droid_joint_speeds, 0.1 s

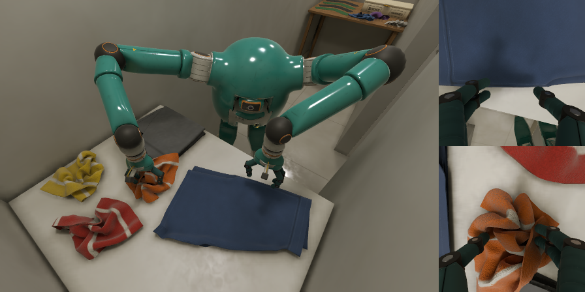R joints 135 93 -120 104 -76 69 -55, 492 -391 832, 1 -1 -100, -6 -100 1, 75, tips 0 -46 145, 12 46 147, -12 46 147. L joints 150 43 -117 99 -56 61 -41, 487 26 887, 1 -1 -100, -33 -94 1, 72, tips 0 45 146, 12 -44 147, -12 -44 147. Torso joints 367. Base. Camera 867 -114 1490, -65 -2 -76, -6 100 2

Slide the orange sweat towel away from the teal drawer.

[0.00, 0.00, 0.00, 0.00, 0.00, 0.00, 0.00, 0.47, 0.000, 0.017, 0.000, 0.000, -0.020, 0.000, 0.000, -0.017, 0.000, 0.00, 0.00, 0.00, 0.00, 0.00, 0.00, 0.00, 0.43, 0.000, 0.000, 0.000, 0.000, 0.000, 0.000, 0.000, 0.000, 0.000, 0.000, 0.000, 0.000, 0.00]
